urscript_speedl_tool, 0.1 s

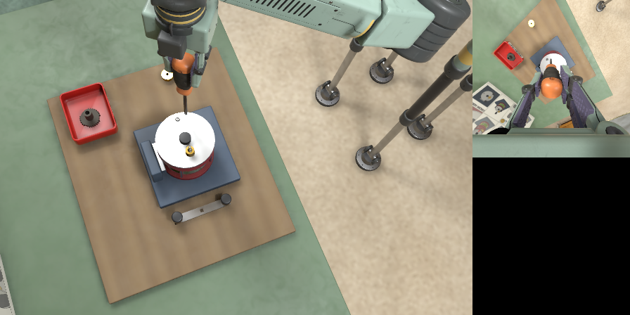R -34 660 367, 0 100 0, 96 0 -27, 31. Base. Camera 1752, 6 95 32, 100 -7 0

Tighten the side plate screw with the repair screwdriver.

speedl(in_tool([-0.017, -0.047, 0.033, 0.00, 0.00, 0.00]), a=5)
rq_move(254)
set_base([0.000, 0.000, 0.00])
